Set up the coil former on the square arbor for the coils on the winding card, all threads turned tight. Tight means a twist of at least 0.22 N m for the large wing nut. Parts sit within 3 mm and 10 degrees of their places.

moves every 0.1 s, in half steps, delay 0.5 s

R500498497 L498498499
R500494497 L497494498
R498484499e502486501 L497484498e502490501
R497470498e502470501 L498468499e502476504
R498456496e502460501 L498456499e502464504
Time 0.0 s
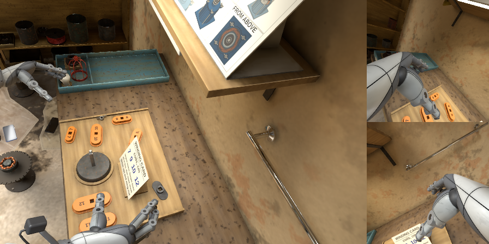C550 R494635303515545588599498484104t509490633i525612635m507613635r489613631e509624195 L421651404588548497498499400104t509510633i525388635m506387635r489387631e291627393

R500446497e500456500 L498448496e502458501
R500448497e499458502 L498448496e502460501
R498458499e502462501 L498456499e502466501
R498462499e502464501 L498460499e500468503
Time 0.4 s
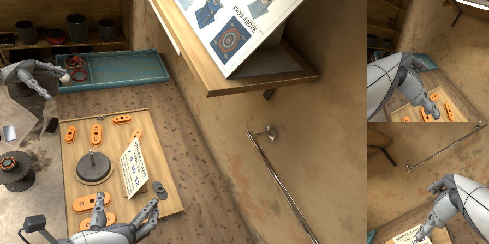C550 R494631303515545588599498484104t509490633i525612635m507613635r489613631e509621195 L421647404588548497498499400104t509510633i525388635m506387635r489387631e291624393

R498462499e502464501 L498460499e502468504
R500458497e502462501 L497458498e500464503
R500456497e500460500 L497458498e500462503
R498458496e500460500 L497458498e502464504
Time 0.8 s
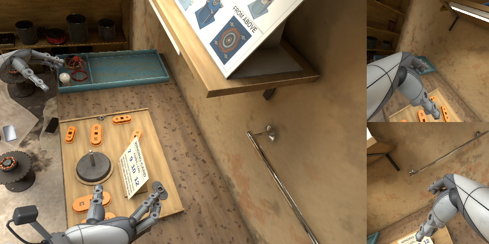C550 R494621303515545588599499484104t509490633i525612635m507613635r489613631e509611195 L421637404588548497498499400104t509510633i525388635m506387635r489387631e291614393

R497458498e502458501 L498456499e502464504
R498464499e502460501 L498462499e502466504
R500476497e502472501 L497476498e502478504
Le503492502
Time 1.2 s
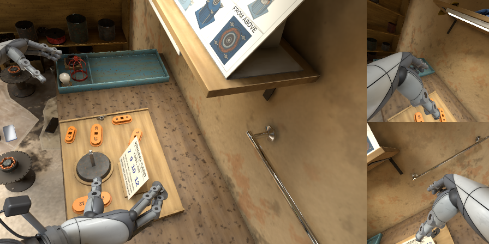C550 R494612303515545588599498484104t509490633i525612635m507613635r489613631e509603195 L421628404588548497498499400104t509510633i525388635m506387635r489387631e291605393

hold
R498498499 L500496497
hold
hold
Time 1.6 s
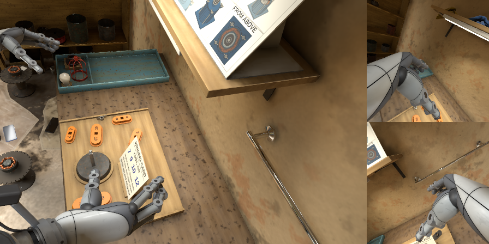C550 R494605303515545588599498484104t509490633i525612635m507613635r489613631e509594195 L421621404588548497498499400104t509510633i525388635m506387635r489387631e291598393

hold
Li498500500m499510500r500504501
Li495500500m499537491r499525499
Li493500500m499558467r499561478
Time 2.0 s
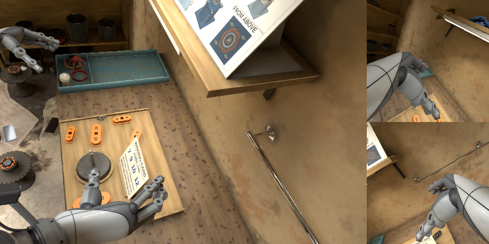C550 R494605303515545588599498484104t509490633i525612635m507613635r489613631e509594195 L421621404588548497498499400104t509510633i525388635m506387635r489387631e291597393

Li494500500m501550450r500563450
Lr502538445
Lm501507479r502510464
Lm501502492r501499488
Lr500500496
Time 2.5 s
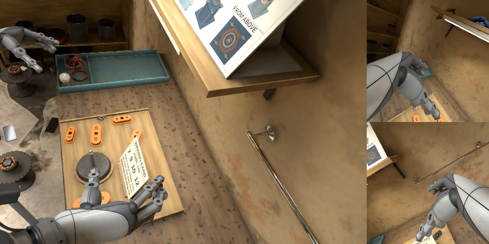C550 R494605303515545588599498484104t509490633i525612635m507613635r489613631e509594195 L421621404588548497498499400081t509510633i519388635m506438614r487435621e291597393

L499502494t500496500i499507501m500500498r500500498
L507518475498496509500t501493501i499510501
L514536453496492518500t502490501i500512501
L526550434497488523500t501490500i500510500
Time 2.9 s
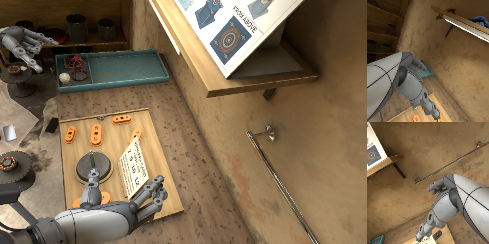C550 R494605303515545588599498484104t509490633i525612635m507613635r489613631e509594195 L421621404588548497498499400074t509510633i517388634m507453583r489457574e291597393

L532558423496486528500t502490500i500510500
L533560416497486530500t502490500i500510500
L532562413497488530500t502490500i500505500e687540537
L531558418495488529500t501496500i500505500e680504517
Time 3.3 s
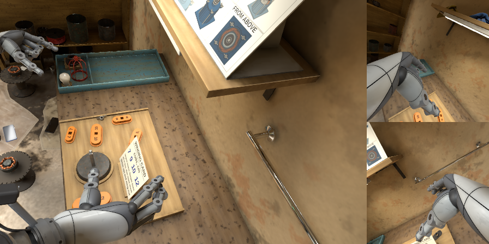C550 R494605303515545588599498484104t509490633i525612635m507613635r489613631e509594195 L422625400585553499501497400061t510503634i516398635m507453581r489457572e298607399

L530556419495488529500t501497500e670452504
L529556421495488529500t500499500e664406486
L528558423497488530500t500502500e660392468
L528560423497486530500t500499500e661420451
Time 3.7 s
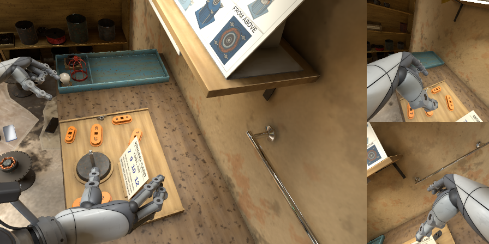C550 R494605303515545588599498483104t509490633i525612635m507613635r489613631e509594195 L429641381571571505512495401041t512489634i516410635m507453581r489457572e333621411

L528564423495486532500t500496500i501506500m500500499r500500499e653454437
L529566421494488531500t500486499i501515498m500500497r500500497e638474431
L529566421495488529500t500501500i500499500m500501500r500499500e626482423
L528568423496490522500t500501500i499495500m500500501r500500501e613482414
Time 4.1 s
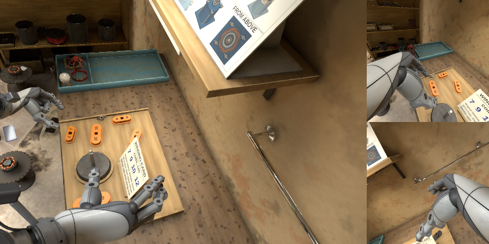C550 R494605303516545588599498483104t509490633i525612635m507613635r489613631e509594195 L434653367557582509521496402039t512488634i516413635m507453581r489457572e369606408

L526570424496494515500t499505500i499491501e598484414
L524572427498496509500e590488408
L522572430e581492403
L518570438e563512423
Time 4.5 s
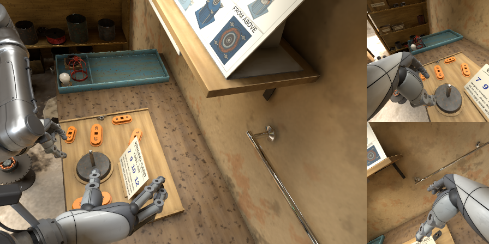C550 R494605303515545588599499483104t509490633i525612635m507613635r489613631e509594195 L440668350536592511532499405027t514480634i517422635m507453579r489457570e400598393

L514562450497502500500e544536443
L507548465
L502534481
L501518493
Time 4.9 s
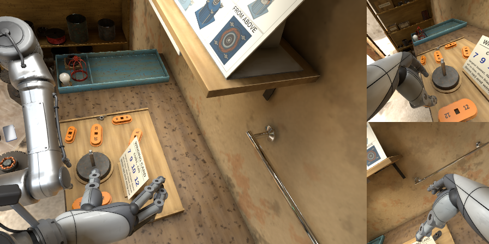C550 R494605303515545588599498483104t509490633i525612635m507613635r489613631e509594195 L446684334529595512536501407036t513485634i516413636m507453580r489457571e421596372

hold
hold
hold
hold
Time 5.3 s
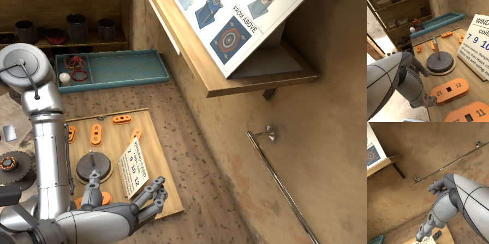C550 R494605303515545588599499484104t509490633i525612635m507613635r489613631e509594196 L449695326529595511535501406036t513485634i516413636m507453580r489457571e428603362

hold
L494496501
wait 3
L510510503
L524522509
